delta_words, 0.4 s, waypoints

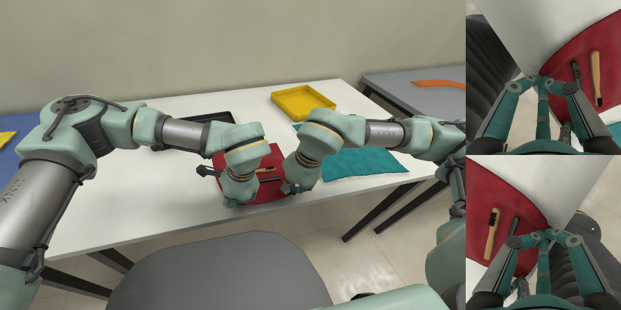R 166 460 307, -2 99 13, 13 14 -98, 0, tips 0 -6 147, 9 5 147, -5 3 147. L 10 460 270, -4 99 13, -30 -14 94, 0, tips 0 2 146, 7 -6 147, -7 -5 148. Base. Head -11 46. Camera 499, 0 72 69, 100 0 0

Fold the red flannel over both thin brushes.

R left 10 up 30 away 46 tipnear 3 open 31t500524483i469483475m529483474 L left 9 up 31 away 46 tipnear 2 tipright 1 open 34t500477484i470519474m531519473 B500500500
